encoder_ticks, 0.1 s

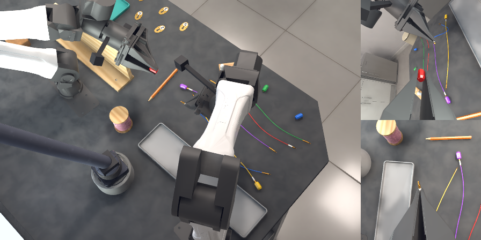R joints 34 -3 114 62 59 103, 232 -35 142, -20 48 -85, 92 39 0, 2. L joints 28 -51 155 13 57 100, 215 73 191, 41 -83 -38, -53 12 -84, 11. Camera -44 -473 1073, 22 40 -89, 77 -64 -9
2435,2016,3341,2758,2722,3220,2,2361,1469,3808,2194,2693,3184,11

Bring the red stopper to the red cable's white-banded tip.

2483,2057,3337,2724,2769,3243,0,2273,1535,3794,2157,2646,3156,8
